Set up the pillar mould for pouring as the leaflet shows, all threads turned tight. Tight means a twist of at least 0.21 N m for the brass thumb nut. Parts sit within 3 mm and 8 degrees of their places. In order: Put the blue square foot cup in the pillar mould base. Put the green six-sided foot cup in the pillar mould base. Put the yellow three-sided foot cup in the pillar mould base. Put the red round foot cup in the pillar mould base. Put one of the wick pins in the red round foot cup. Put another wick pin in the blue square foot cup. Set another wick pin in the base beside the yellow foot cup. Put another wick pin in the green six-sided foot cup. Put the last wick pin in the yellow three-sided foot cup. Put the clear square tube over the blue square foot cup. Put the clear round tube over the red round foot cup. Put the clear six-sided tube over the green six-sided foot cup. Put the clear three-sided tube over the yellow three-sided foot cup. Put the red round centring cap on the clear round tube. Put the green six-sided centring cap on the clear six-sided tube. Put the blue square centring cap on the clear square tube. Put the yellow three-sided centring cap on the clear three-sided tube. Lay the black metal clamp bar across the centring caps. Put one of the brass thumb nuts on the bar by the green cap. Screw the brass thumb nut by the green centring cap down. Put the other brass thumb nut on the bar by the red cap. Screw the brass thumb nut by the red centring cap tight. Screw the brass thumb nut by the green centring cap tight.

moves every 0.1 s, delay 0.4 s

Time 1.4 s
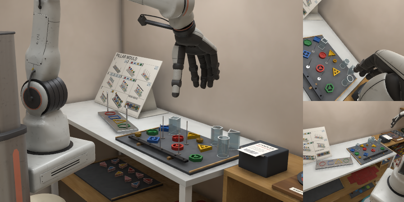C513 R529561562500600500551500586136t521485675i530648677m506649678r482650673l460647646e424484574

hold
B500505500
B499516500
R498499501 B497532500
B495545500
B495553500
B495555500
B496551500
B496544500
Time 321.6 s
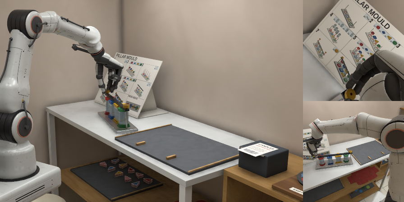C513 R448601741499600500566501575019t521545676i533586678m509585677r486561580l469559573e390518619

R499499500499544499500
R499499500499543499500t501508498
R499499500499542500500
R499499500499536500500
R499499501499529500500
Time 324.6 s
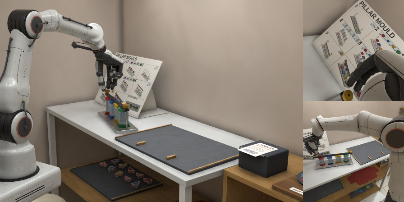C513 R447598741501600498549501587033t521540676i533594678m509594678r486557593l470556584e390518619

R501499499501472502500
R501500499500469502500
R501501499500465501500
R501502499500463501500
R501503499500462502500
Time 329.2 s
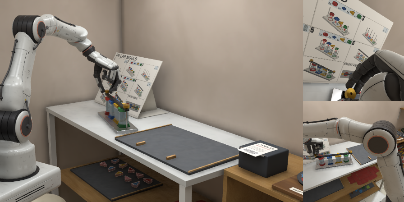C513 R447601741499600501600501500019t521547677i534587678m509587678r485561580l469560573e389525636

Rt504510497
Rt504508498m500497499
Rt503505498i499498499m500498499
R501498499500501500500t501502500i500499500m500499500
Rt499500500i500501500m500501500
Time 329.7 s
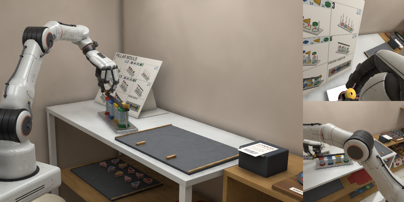C513 R447602741500600501589500455019t521547677i534587678m509587678r485561580l469560573e391535651

R501496499500499500500t499499500i500501500
R500494499500496500500t500499500i500502500m500502500
R500493498500487500500t500498500i500503500m500503500
R500493498500476500500t500495500i500505500m500505500r500499501l500499501
R500493498501468500500t500495500m500505500r501496504l501497504
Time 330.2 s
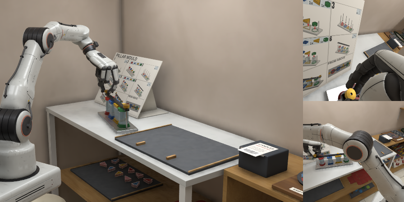C513 R447601741500600500589500454021t521545677i534588678m509587678r485561580l469560573e392536651

R500494498501461500500t501496500i500503500r500497509l502496506
R499496498501457501500r500498508l501499506
R500498497501454501500l501499503
R500498497502457500500r500500503l500500502
R500498498502465500500r500500503l500500502
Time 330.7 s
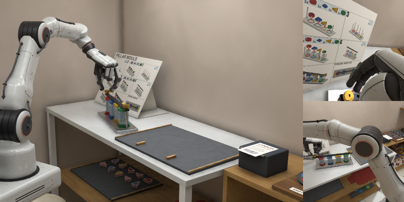C513 R448599741500600499599500486031t520540677i534593678m509593678r486559581l468558574e390528641

R500498498502469500500r500500503l501500502
R500499498502471501500r500500503l501500502
R501499498502474501500r500500503l501500502
R502499499501474501500r500500502l500500502
R501498498501475501500
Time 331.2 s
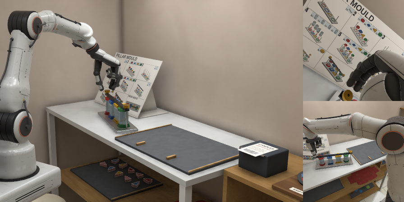C513 R447598741500600498580501560034t521539677i534594678m509594678r486557590l469556581e389519622

R501498498501475501500l501499501
R501499499501474501500
R501500500501473501500
R500499499501473501500
R500499499501472502500
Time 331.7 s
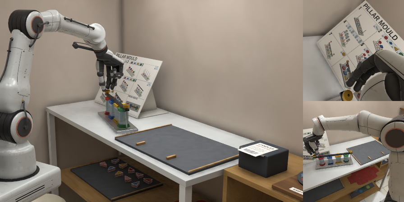C513 R447598741501600498540501592034t521539677i534594678m509594678r486557594l469556584e391519619

R500500499500469502500
R501501499500466501500
R500502499500463501500
R501503499500461502500
R500505500499460502500
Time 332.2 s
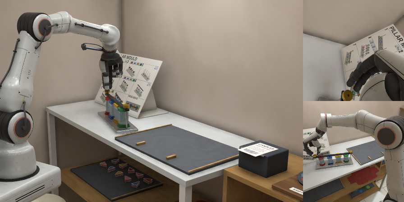C513 R447598741501600500489501599034t521539677i534594678m509594678r486557594l470555584e398522624

R500506500499464502500
R500507499499468502500
R500505499499479501500
hold
hold
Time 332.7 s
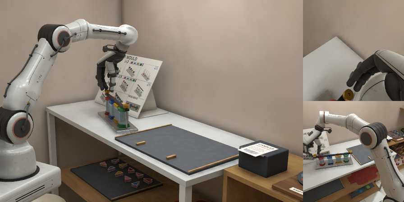C513 R448599741501600501428501569034t521539677i534594678m509594678r486557594l470555584e412534639

R499500499499500501500
hold
Rt500502500i500499500m500498500
Rt500506500i500495500m500494500
R500499499500501500500
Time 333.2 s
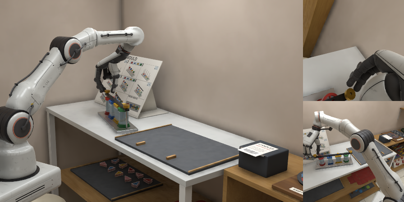C513 R448601741500600501410500543034t521539677i534594678m509594678r486557594l470555584e418544648

Rt500505500i500495500m500494500
R499498499500501500500t500505500i500495500m500495500
R499499499500509500500t500502499i500499499m500498499
R499499499500519500500t500506498i499498499m500497498r500500497l500501498
R500498498501529500500t501510497i499497499m500497498r500500496l501500496
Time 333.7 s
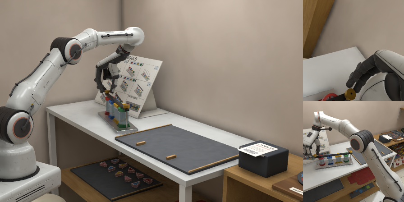C513 R448601741500600500410500543025t521543677i534590678m509589678r486557594l470555584e419545649

R500498498501536499500m500496498r500500496l501501496
R499498498501539499500r500500496l501501496
R499498499501539499500t502509498i500496499m500495498r500500496l501501496
R499498498502537499500r500500496
R499498498502535499500r500501496l500501497
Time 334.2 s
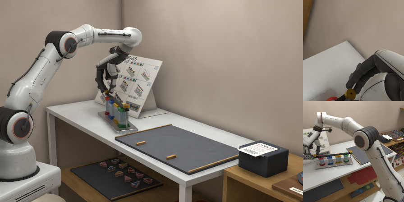C513 R448602741499600499424500565020t520545676i533587678m509587678r486557592l470556582e414537642

R499498499501532498500r500501496l500501497
R499498499501528498500
R498498499501527499500t502509498i499496499r499501496l500501497
R498498499500526499500
R499498499500524499500
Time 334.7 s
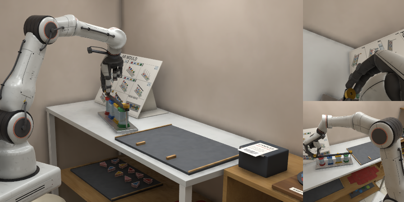C513 R448602741499600499485501599019t521546676i534587678m509587678r486557586l470557577e400523626

R499498499500524498500t503509498r500502499l500501499
R498499499500525498500
R498499500500526499500
R499499500500526499500r499502499
R499499500500527499500
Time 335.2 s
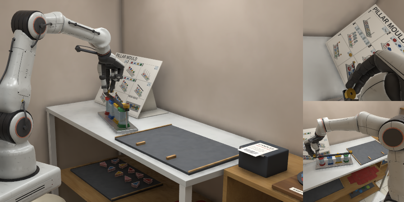C513 R448602741499600499534501594019t521546676i534587678m509587678r486558581l469559573e392519620

R499498500499528499500
R499499500499533499500
R499499501499541499500
R499499501499545499500
R500499501499544499500
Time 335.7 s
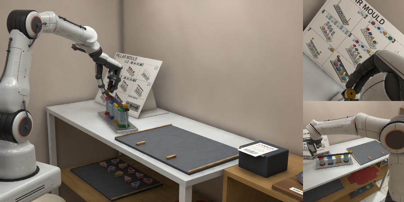C513 R448602741499600500575500566019t521546677i534587678m509587678r485561580l469560572e389519620

R500498501499541499500
R500499501499537500500
R500499500499530500500
R500499500499518500500
hold
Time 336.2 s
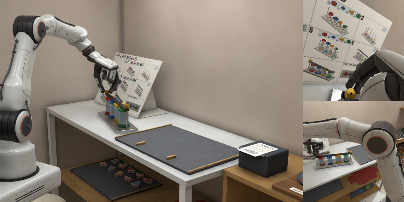C513 R447602741500600501600500498019t521546677i534587678m509587678r485561580l469560572e389525636

hold
R500498499499501500500t502507498i499497499m499496499
Rt501503500i500499500m500499500
R501496499500499500500t500499500i500501500m500501500
R501494499500495501500i500501500
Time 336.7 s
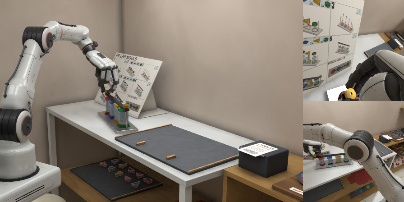C513 R447602741500600501589500455019t521546677i534587678m509587678r485561580l469560572e391535650

R500492499500486500500t500498500i500502500m500502500
R500492498500475500500t500498500i500503500m500502500
R500493498501466500500t500495500i500505500m500505500r500499501l500499501
R500495498501460500500t500495500m500505500r501496504l501498505
R499497498501457501500i500503500r500497509l500498504
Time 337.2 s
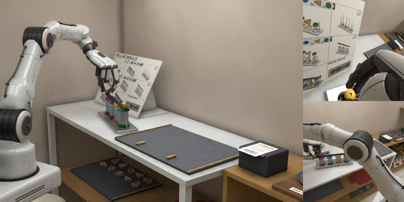C513 R447601741500600500590500457022t521545677i534588678m509588678r485561580l469560572e391535650

R500498497501455501500r500500507l501498508
R501498497502458500500r500500504l501499505
R501498498503464500500r500500503l501500504
R500498498502470501500r500500503l501500502
R500498498502472501500r500500503l500500502
